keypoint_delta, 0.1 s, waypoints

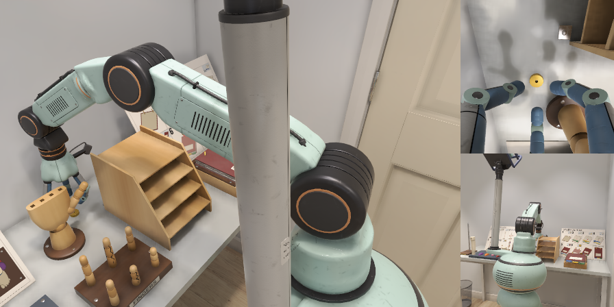R -431 670 707, 0 100 -1, 44 -1 -90, 39, tips 0 -28 146, 24 14 146, -24 14 147. Base. Camera 1482, 1 59 81, 100 -1 0

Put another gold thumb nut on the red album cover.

R499542501498500504502500495t500499500i500500500m500500500 B500500500
